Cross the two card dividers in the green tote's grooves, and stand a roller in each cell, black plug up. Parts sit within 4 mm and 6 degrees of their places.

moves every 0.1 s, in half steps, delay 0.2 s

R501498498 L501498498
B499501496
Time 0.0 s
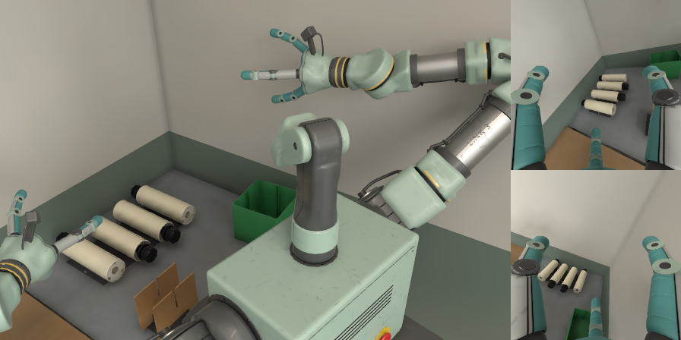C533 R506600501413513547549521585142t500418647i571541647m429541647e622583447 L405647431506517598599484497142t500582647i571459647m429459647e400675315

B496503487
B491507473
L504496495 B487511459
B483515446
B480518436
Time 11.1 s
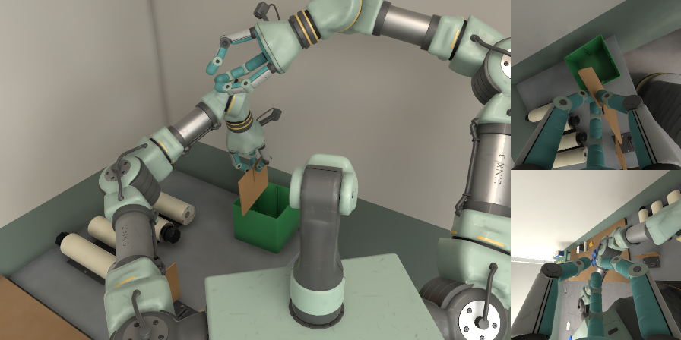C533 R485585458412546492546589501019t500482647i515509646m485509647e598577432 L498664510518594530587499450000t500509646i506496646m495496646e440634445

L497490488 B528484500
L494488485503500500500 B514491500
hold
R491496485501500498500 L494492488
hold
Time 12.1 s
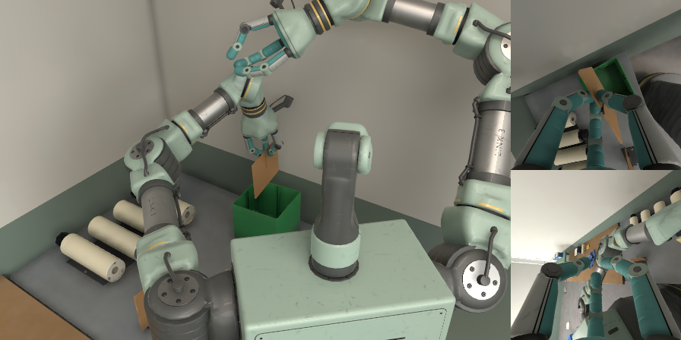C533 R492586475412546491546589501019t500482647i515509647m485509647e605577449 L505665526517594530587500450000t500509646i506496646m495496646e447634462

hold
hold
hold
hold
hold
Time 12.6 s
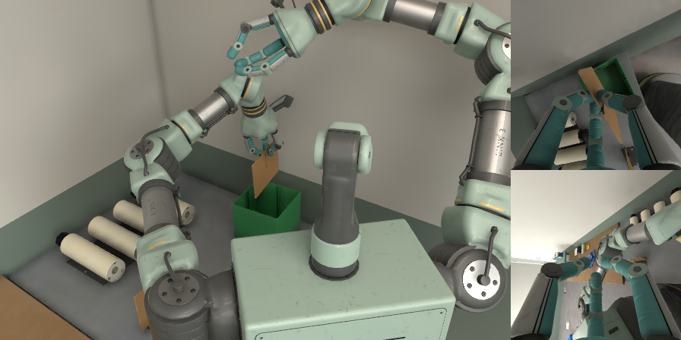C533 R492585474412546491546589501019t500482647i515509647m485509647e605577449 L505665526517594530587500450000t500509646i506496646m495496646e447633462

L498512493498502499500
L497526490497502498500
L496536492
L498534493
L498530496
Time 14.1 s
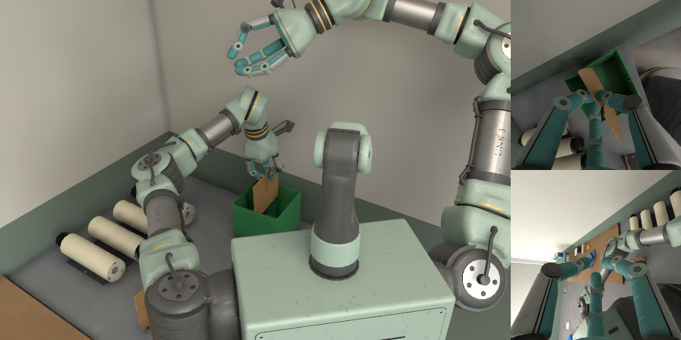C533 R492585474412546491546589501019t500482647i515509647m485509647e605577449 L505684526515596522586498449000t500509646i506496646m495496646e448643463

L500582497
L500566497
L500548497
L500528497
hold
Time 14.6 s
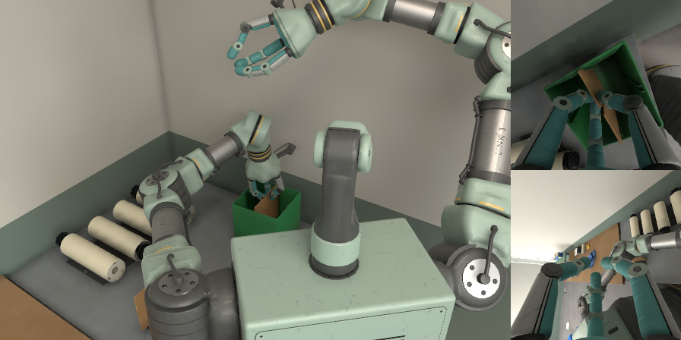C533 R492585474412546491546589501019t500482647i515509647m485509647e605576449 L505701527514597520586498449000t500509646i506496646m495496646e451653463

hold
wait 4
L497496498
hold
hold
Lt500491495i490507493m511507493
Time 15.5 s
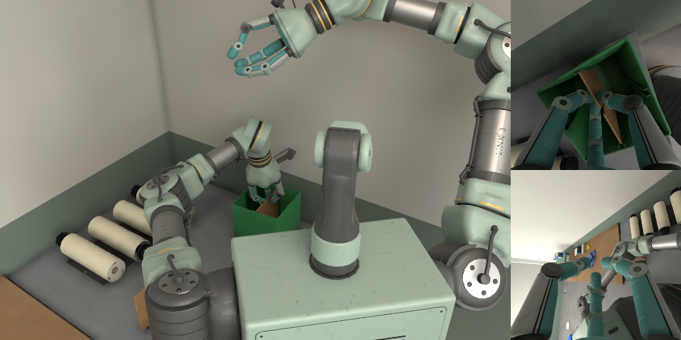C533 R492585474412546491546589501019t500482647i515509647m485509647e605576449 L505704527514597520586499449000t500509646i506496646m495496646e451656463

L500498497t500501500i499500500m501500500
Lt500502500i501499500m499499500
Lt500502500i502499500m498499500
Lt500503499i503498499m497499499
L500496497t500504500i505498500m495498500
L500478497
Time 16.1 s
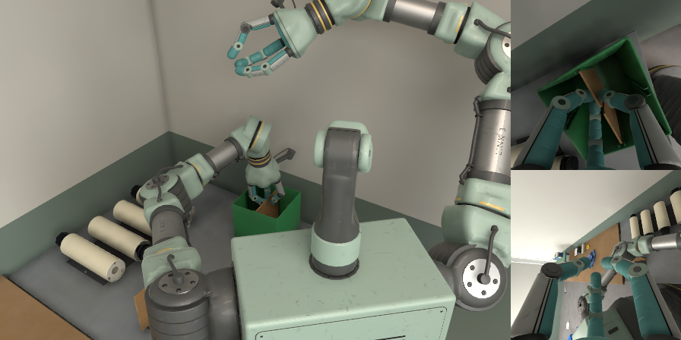C533 R492585474412546491546589501019t500482647i515509647m485509647e605576449 L505704527514597520586499449005t500512647i508494646m493494647e450656463

L496456495t500501500m496499500
L483434479500504500500i502500500
L462424458499506502500t500502500i504498500m496498500
L432440424499510502500t500503500
L407462395499514504500e379494454
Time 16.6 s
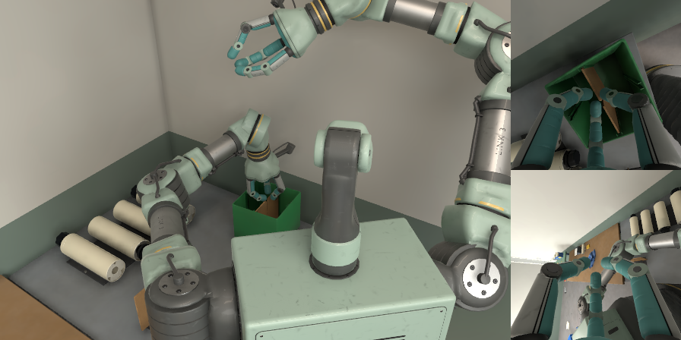C533 R492585474412546491546589501019t500482647i515509647m485509647e605576449 L504698526514597520586499449013t500515646i512493646m488493646e449653463

L386484373499516504500
L379496363499516504500
L376500360498514503500
L378502357496510505500
L378502357495506504500
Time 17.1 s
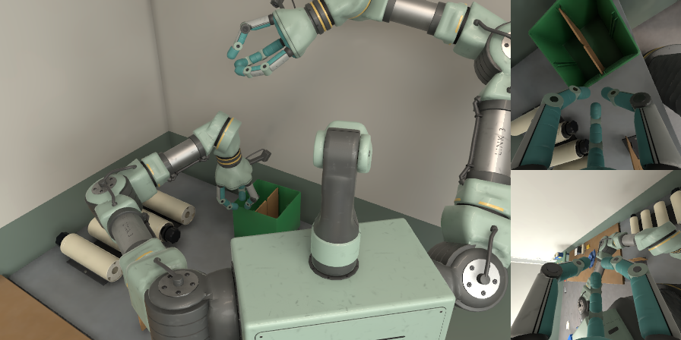C533 R492585474412546491546589501019t500482647i515509647m485509647e605577449 L485692505513597519581501441020t500518646i516491646m485491646e426650454

L379502355495504504500e382508378
L381502357493500502500
L384500359
L392500368493496502500
L404500379494494501500
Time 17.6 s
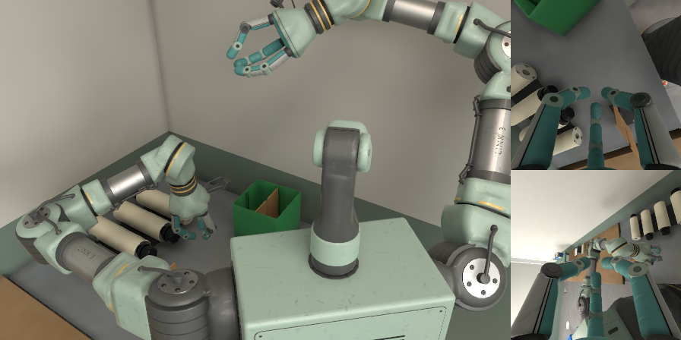C533 R492585474412546491546589501019t500482647i515509647m485509647e605576449 L461692478512598517579501438020t500518646i516491646m484491646e401651431

L421498400494494501500
L440498421496494502500
L462496451
L482498474
hold
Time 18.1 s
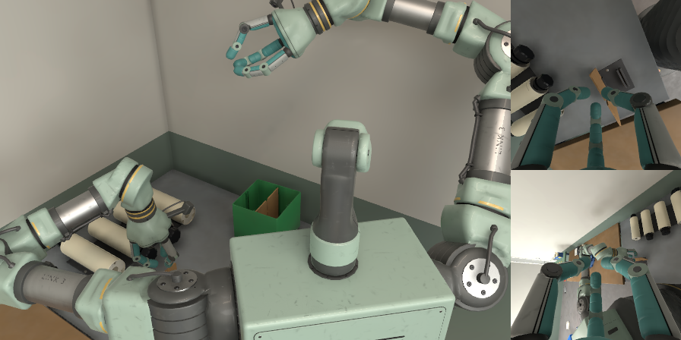C533 R492585474412546491547589501019t500482647i515509647m485509647e605576449 L444693457511598514581500441020t500518646i516491646m484491646e386649405

hold
hold
hold
hold
hold
L506496499
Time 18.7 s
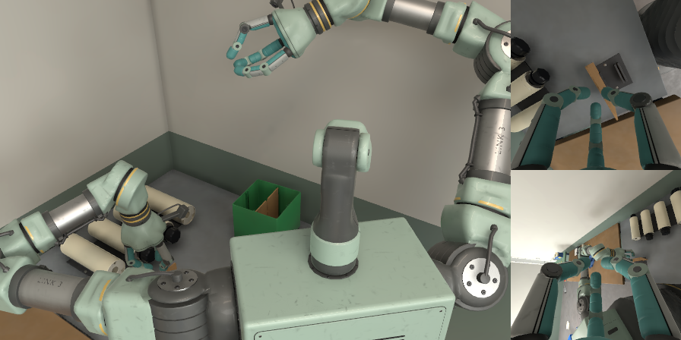C533 R492585474412546491547589501019t500482647i515509647m485509647e605576449 L442693455510599514581500442020t500518646i516491646m484491646e384648401

hold
hold
hold
hold
L502512497
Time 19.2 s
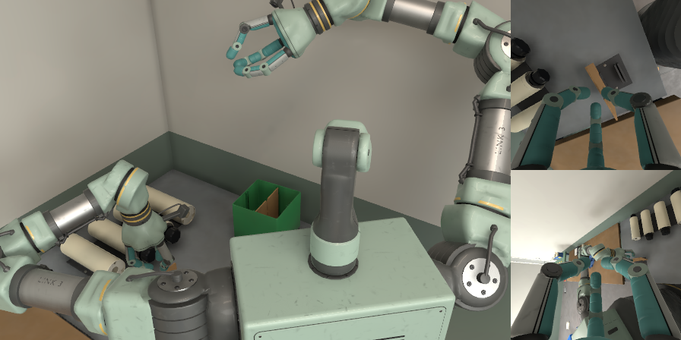C533 R492585474412546491547589501019t500482647i515509647m485509647e605576449 L442693455510599514581500442020t500518646i516491646m484491646e385648402

L502528497501498498500
L502542497
L501548498t500496500i497502500m503502500
L501546498i496503500m504503500
L501542498t500495500
L503528500t500495500i496503500m504503500
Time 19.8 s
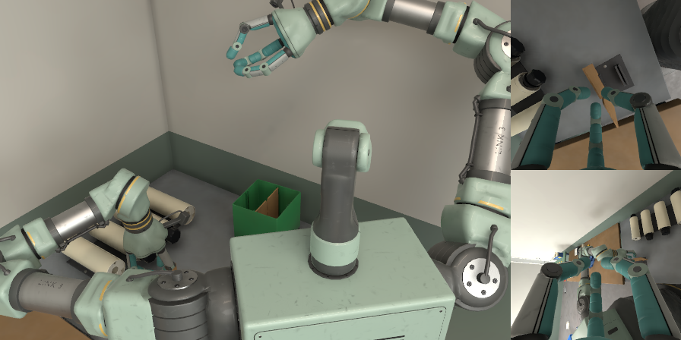C533 R492585474412546491547589501019t500482647i515509647m485509647e605576449 L442698455511598514582499442019t500517646i515491646m485491647e384651400

Lt500496500i496502500m504502500
Lt500496500i496502500m505502500
Lt500501500i495503500m505503500
Lt500501500i500501500m505503500
Lt500499499i499501499
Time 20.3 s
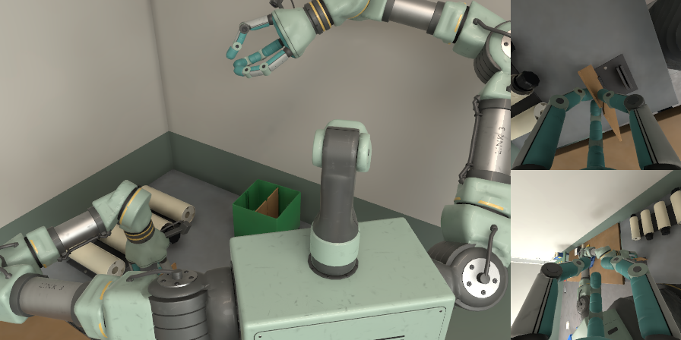C533 R492585474412546491547589501019t500482647i515509647m485509647e605576449 L442704455511598514582499442006t500511647i510494647m490494647e385653400

L501498498t500491496i492505494m508505494
Lt500485493i483509489m515509488
R507504498 L501486498t500482490i479512485m520512483
R512516494504500498500 L502462497
R523542493509500495500 L502434501502498497500m519512485
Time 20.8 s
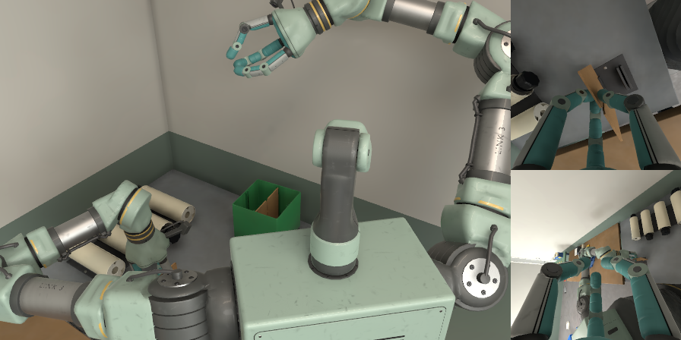C533 R492585474412546491547589501019t500482647i515509647m485509647e605576449 L442704455511598514582499442001t500510646i507496646m495496646e385653400

R532572492517500491500 L505406506505494486500
R536600495524500488500 L506402515509486472500m518512486
R530616501529498485500 L509412525513480454500m519512485
R521610506529496485500 L509432530515474441500
R508588506525496487500 L510448536516472431500
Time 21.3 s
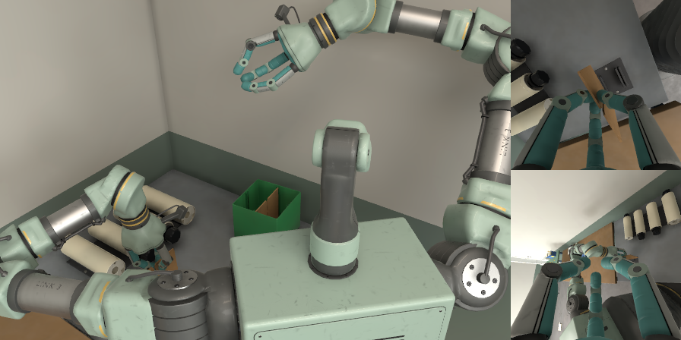C533 R496595474414550495550586507019t500482647i515509647m485509647e610578449 L443692456516597517583496444000t500509646i506496645m495496646e384649399

R504556505518496494500 L511456539514472427500
R502528501 L511458539512474423500
L512458540507476422500
L515456539506480421500
R504498498501500498500 L518452539501482420500
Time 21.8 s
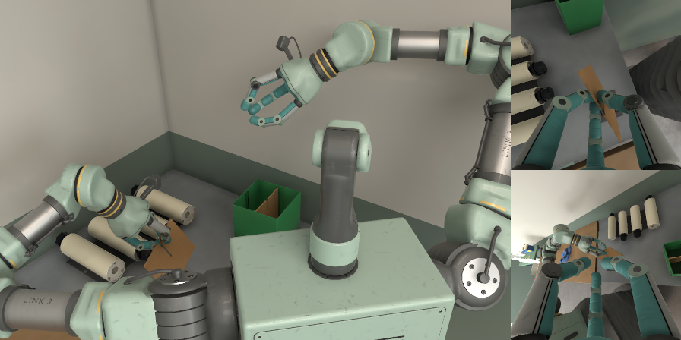C533 R498612475418557501555580521019t500482647i515509647m485509647e613580450 L446681463552580530583463458000t500509646i506496645m495496646e381649386

L519448538500486419500
L521444534497490419500
L525440532497492419500
L529434531494496419500
L535428527494498419500
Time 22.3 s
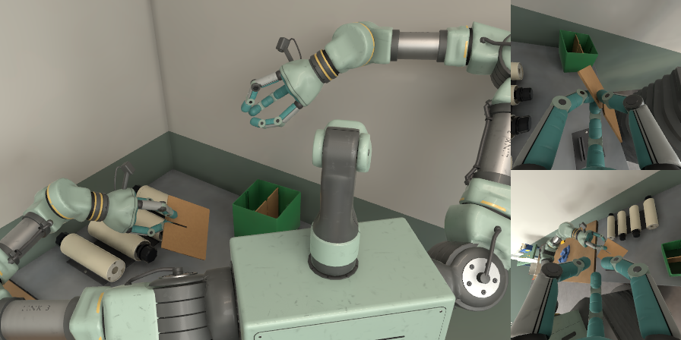C533 R498612475418557502556580522019t500482647i515509647m485509647e613580449 L450671471582543539556425466000t500509646i506496645m495496646e381653381

L537422524493502418500
L541418522493504418500
L544414519493508418500e530590549
Re495502496 L546408518494512419500e538596555
L547408514496514424500e546596561
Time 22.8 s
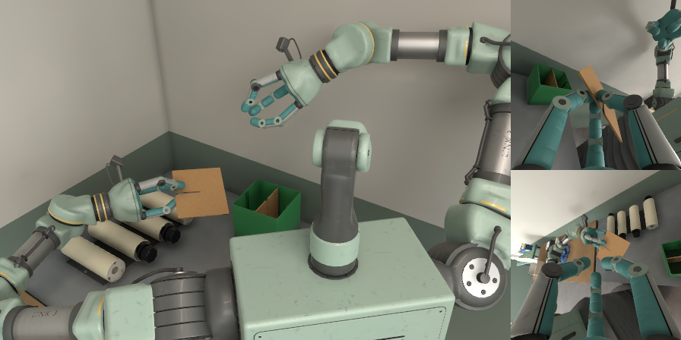C533 R498612475418557502556580522019t500482647i515509647m485509647e613580449 L456656477592496539509405470000t500509646i506496645m495496646e384665386

L547408511497514429500e553594562
L542418508497514439500e555582560
L536430505498512450500
L528450504497510465500
L517470501499506479500
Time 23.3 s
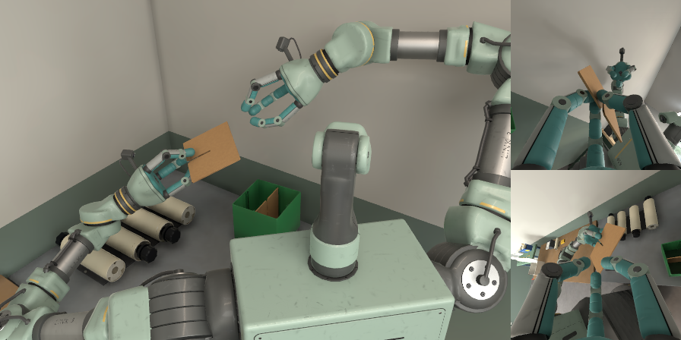C533 R498612475418557502556580522019t500482647i515509647m485509647e612580448 L465638480582453532459412475000t500509646i506496645m495496646e392682397

hold
hold
L502496497
hold
R501500498
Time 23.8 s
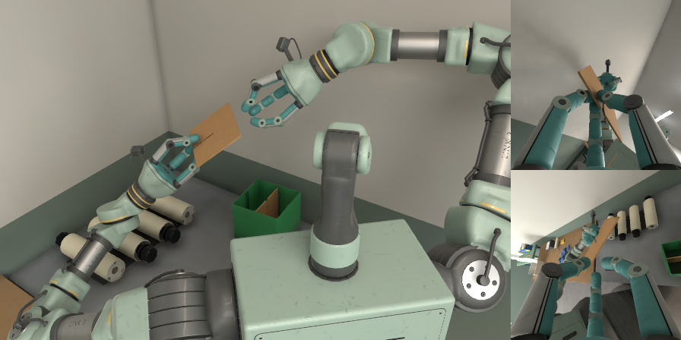C533 R498612475418557502556580522019t500482647i515509647m485509647e612580448 L468632481575440529444420479000t500509646i506496645m495496646e397689402

R492508497499502504500
R484518495498502506500
R471526492
R465530493499500504500t500505500i497498500m504498500
R462528491500500503500t500506500i496498500m505497500
R466524491i496498500
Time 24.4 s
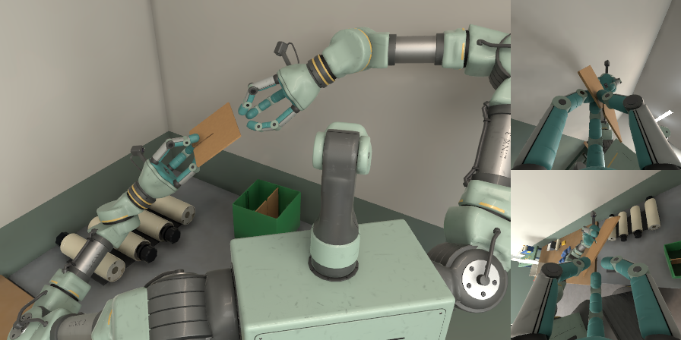C533 R496614475417555502554581521019t500482647i515509647m485509647e611580450 L468631481575440529444420479000t500509646i506496645m495496646e397689402

R478514493t500506500i496497500m505497500
Rt500506500i496497500m505497500
Rt500504500i496497500m503498500
Rt500504498i496498498m505497497
Rt500510494i489493492m512492491
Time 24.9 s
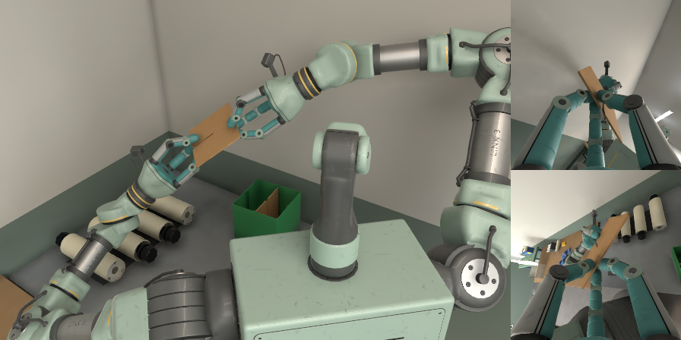C533 R489619474416554502554582521006t500490647i511506647m491506648e606580452 L467632481575440529444420479000t500509646i506496645m495496646e397689402

Rt500516490i482489486m519487485
Rt500518489i482488486m519486485
R501498498i484488488
Rm517486487 Lt500492496i490506494m510507494
Rt500516490 L501498498t500501500i499500500m501500500
Lt500502500i501499500m499499500
Lt500502500i502499500m498499500
Lt500503499i503499499m497499499
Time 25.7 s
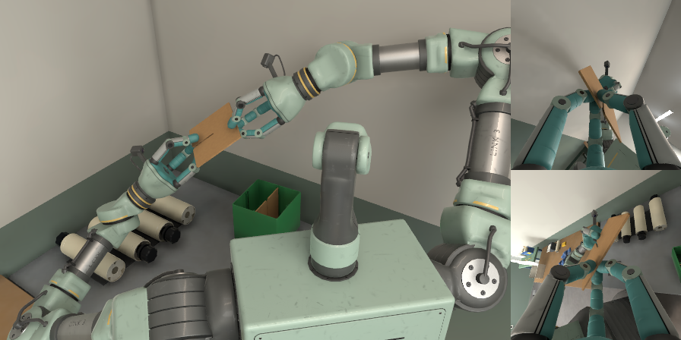C533 R489619474416554502553582521000t500492646i506505645m495505645e606580452 L467632481575440529444420479003t500511646i507495646m494495647e397689402

hold
L494504495i502499500
Ri485487489m516485487 L478514493t500499500
L454532494498498506500
R503498500501500498500 L428550497493496512500
R509506512506496495500 L411562507484492523500t500509501i509495501m490495501
R515518532515492487500 L402570518472488536500t500518501i517491501m482491501
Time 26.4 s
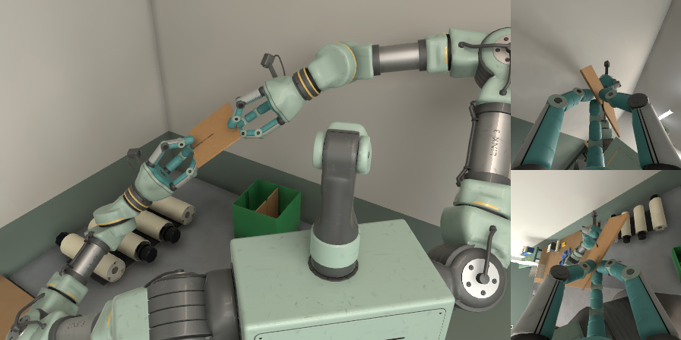C533 R489619474416554502553582521000t500491646i506504645m495504645e606580452 L465634480575441529445420479008t500513646i510493645m491493646e397689400

R527538559525484474500i486488489m515485488 L402570528463484547500t500525501i523487501m476487501
R538556585535476461500 L403570536458482554500t500528500i525486500m474486500
R546574607544468450500e452520536 L406570539456480557500t500528500i526485500m474485500
R552588619549462444500e438518538 L409570536456480557500
R554600623550458440500 L411570527456478560500
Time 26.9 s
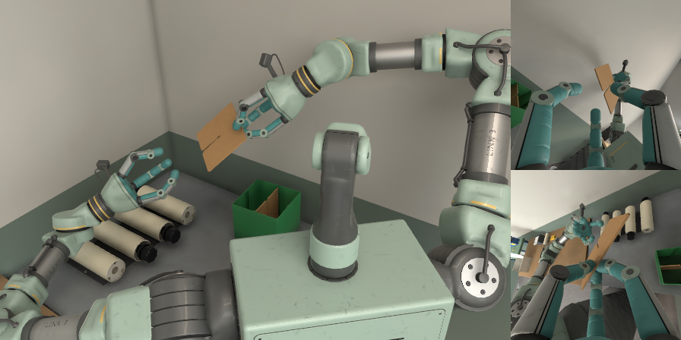C533 R492624481422563503560572534000t500491646i506504645m495504646e604582455 L446648485583466544467406491057t500538647i531482647m469482647e387674389

R556608620546454437500 L414570519456478560500
R557616613542452436500 L416570513458478561500m498499500
R554622606536450437500 L420570509458478561500
R548620591530454442500t500518489i487487489m514485487 L422570503459478559500
R539614571521462453500 L426570498458476561500
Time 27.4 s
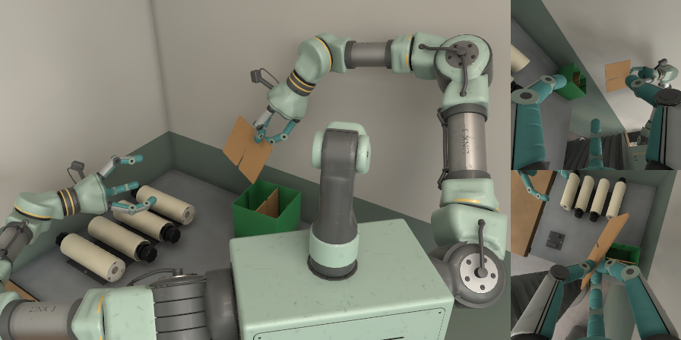C533 R503645505451587508566530569000t500491646i506504645m495504646e591587462 L429664491580514558505402518097t500557647i549471647m451472647e382658386

R527594547514474465500e439540526 L427572493459476562500
R516568525e461530518 L431572492459478562500
R510540510505494491500 L432572490459478562500
Rm513484488 L433574488459480562500
R504506498 L434572487460480560500
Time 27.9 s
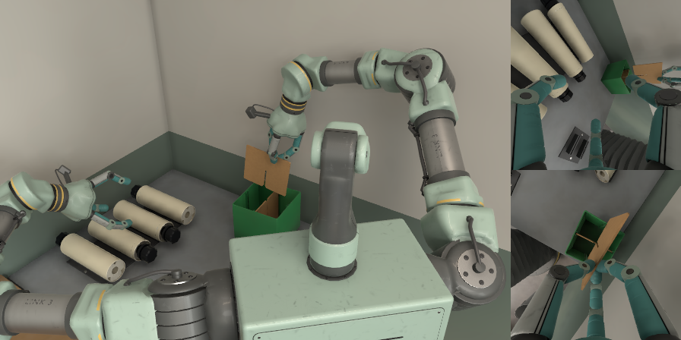C533 R511667520477597512551501586000t500491646i507504645m495504645e579595469 L413680491556559558537420546098t500557647i549471647m451471647e381651386

R502500497500500500500 L435572485462480559500
Rt500519489i488488490 L439566483464480556500
R501498498 L444562484467482553500
L451554485470486548500
L461544488476488540500
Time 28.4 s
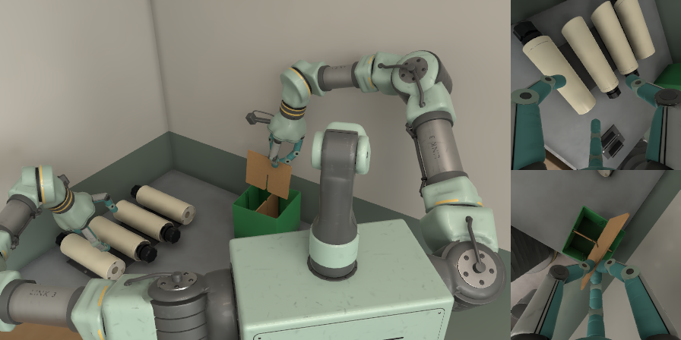C533 R511669520479597513551500586000t500490646i507504645m495504645e578595469 L399696488519588543555454570098t500557647i549471647m451471647e382650393

L475530490483492528500
L486516495
L495506496497498508500
Rt500519488i489487490m512484488 L500500497
hold
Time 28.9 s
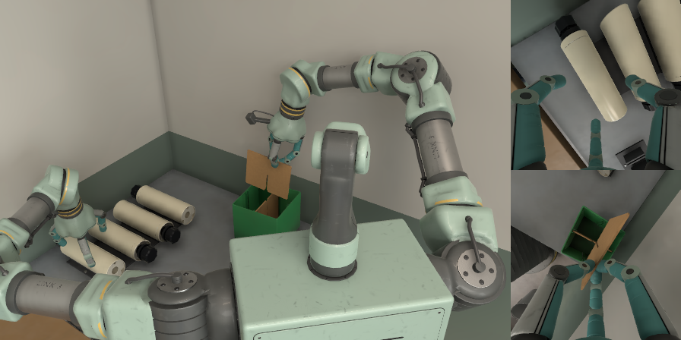C533 R511669520479597513551500586000t500491646i507504645m495504645e578595469 L390705486493595529557480579098t500557647i549471647m451471647e384650399

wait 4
R504498498t500520488i490488491m511484489
hold
hold
R502506497497500500500 L502514501
R504514495494500501500 L500532503
